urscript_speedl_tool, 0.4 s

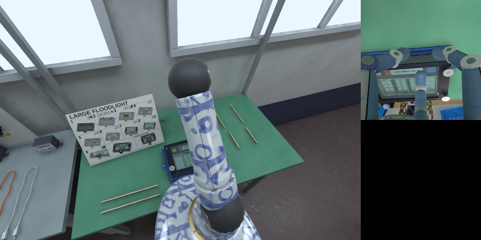R 81 660 540, -1 100 1, 95 2 -33, 40, tips 0 -28 146, 24 14 147, -24 14 146. Base. Camera 1605, 0 77 64, 100 0 0

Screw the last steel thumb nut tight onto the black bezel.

speedl(in_tool([0.064, -0.089, 0.027, 0.05, -0.01, -1.92]), a=5)
rq_move(184)
set_thumb([0.000, 0.000, 0.000])
set_index([0.000, 0.000, 0.000])
set_middle([0.000, 0.000, 0.000])
set_base([0.000, 0.000, 0.000])
